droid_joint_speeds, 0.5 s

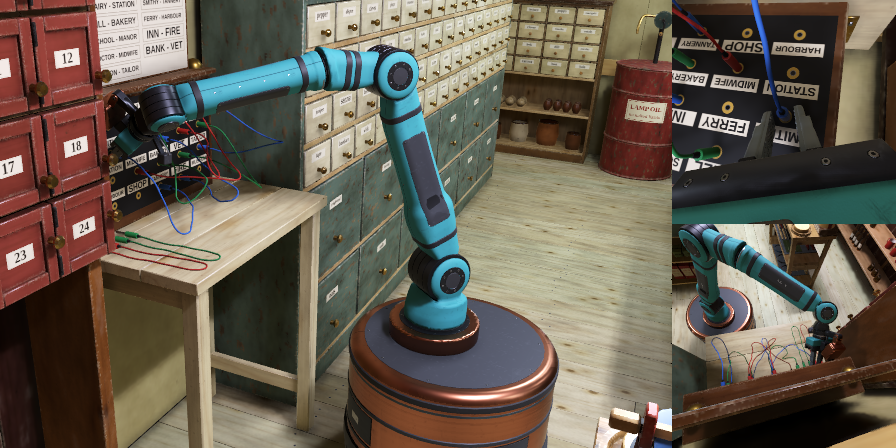R joints -48 15 86 -54 63 58, 736 501 207, 76 -23 -60, 2 94 -35, 27. Camera -355 1794 678, 35 -86 -36, -92 -39 4

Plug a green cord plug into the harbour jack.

[-0.16, -0.07, 0.05, 0.04, 0.08, 0.12, 0.95]
